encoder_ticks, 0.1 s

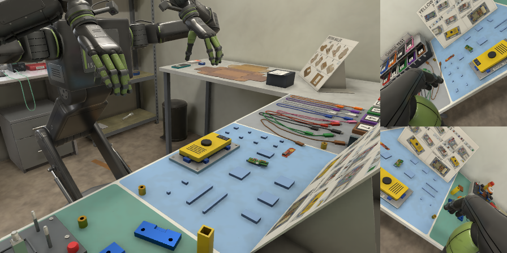R joints 93 55 -65 122 -108 97 -118, 448 -205 224, 0 0 -100, 100 0 0, 96, tips 15 -12 123, 21 106 124, 4 106 125, -13 107 122, -28 104 102. L joints 101 52 -71 126 76 -97 70, 422 175 233, 0 0 -100, -100 0 0, 96, tips 15 12 123, 21 -106 124, 4 -106 125, -13 -107 122, -28 -104 102. Torso joints 327. Base. Camera 995 -565 388, -59 70 -40, 77 64 1
3112,2671,1304,3436,823,3147,706,96,15,-12,123,21,106,124,4,106,125,-13,107,122,-28,104,102,3200,2644,1239,3481,2918,939,2846,96,15,12,123,21,-106,124,4,-106,125,-13,-107,122,-28,-104,102,327,0,0,2048

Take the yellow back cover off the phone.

3113,2672,1305,3438,825,3149,707,96,15,-12,123,21,106,124,4,106,125,-13,107,122,-28,104,102,3201,2645,1241,3483,2919,938,2847,96,15,12,123,21,-106,124,4,-106,125,-13,-107,122,-28,-104,102,327,49,3,2086
